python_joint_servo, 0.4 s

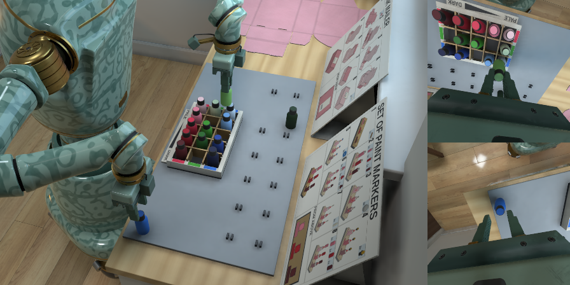R joints 118 91 -106 131 121 -106 74, 379 -393 109, 0 -1 -100, 0 100 -1, 36. L joints 119 14 -98 99 133 -100 114, 478 7 166, 0 0 -100, 0 100 0, 20. Torso joints 198. Base. Camera 718 -927 983, -19 65 -74, 96 28 -1
right.servo_j([2.053, 1.582, -1.853, 2.279, 2.105, -1.849, 1.287])
right.gripper.move(0.036)
left.servo_j([2.071, 0.245, -1.718, 1.727, 2.318, -1.737, 1.983])
left.gripper.move(0.020)
torso.move(0.198)
base.move(0.000, 0.000, 0.000)

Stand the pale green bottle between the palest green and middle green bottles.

left.servo_j([2.042, 0.161, -1.745, 1.785, 2.243, -1.656, 2.087])
left.gripper.move(0.016)
